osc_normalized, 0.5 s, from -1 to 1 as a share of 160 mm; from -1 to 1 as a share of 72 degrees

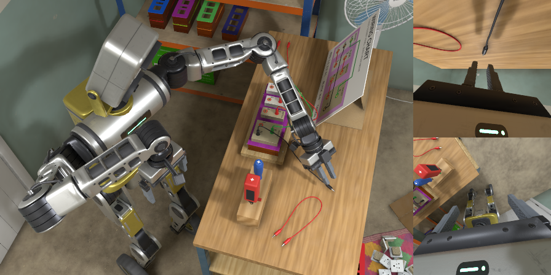R 330 -91 404, 0 0 -100, 0 -100 0, 110. L 571 372 57, 63 -9 -77, 15 99 0, 22. Base. Camera 878 -436 1505, -42 39 -82, 75 66 -7

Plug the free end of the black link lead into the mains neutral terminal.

[0.000, 0.000, 0.000, 0.000, 0.000, 0.000, -1.00, 0.006, -0.001, -0.120, 0.000, 0.000, 0.000, 0.60, 0.000, 0.000, 0.000]
